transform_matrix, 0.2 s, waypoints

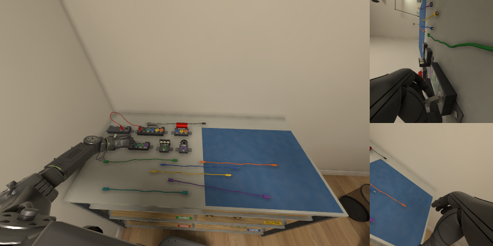R 344 -418 372, 0 0 -100, 100 1 0, 81, tips 13 -10 103, 18 89 104, 3 90 105, -11 90 102, -24 88 86. L 528 422 31, 70 0 -71, -13 98 -13, 4, tips 15 -27 90, 15 -51 91, 5 -37 60, -8 -34 54, -18 -33 48. Base. Head 13 46. Camera 131 18 683, 68 15 -72, 22 -98 0
right matrix: -0.008 1.000 0.005 0.344 1.000 0.008 0.000 -0.418 0.000 0.005 -1.000 0.372; gripper: 0.081; thumb: 0.013 -0.010 0.103; index: 0.018 0.089 0.104; middle: 0.003 0.090 0.105; ring: -0.011 0.090 0.102; little: -0.024 0.088 0.086
left matrix: -0.698 -0.132 0.704 0.528 -0.186 0.983 0.000 0.422 -0.692 -0.131 -0.710 0.031; gripper: 0.004; thumb: 0.015 -0.027 0.090; index: 0.015 -0.051 0.091; middle: 0.005 -0.037 0.060; ring: -0.008 -0.034 0.054; little: -0.018 -0.033 0.048
base: 0.000 0.000 0.000
head: 0.220 0.799

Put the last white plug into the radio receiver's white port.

right matrix: -0.012 1.000 0.004 0.344 1.000 0.012 -0.001 -0.419 -0.001 0.004 -1.000 0.371
left matrix: -0.693 -0.127 0.709 0.534 -0.145 0.989 0.035 0.416 -0.706 -0.078 -0.704 0.048; gripper: 0.005; thumb: 0.015 -0.027 0.091; index: 0.015 -0.052 0.091; middle: 0.006 -0.036 0.063; ring: -0.008 -0.034 0.055; little: -0.017 -0.032 0.050
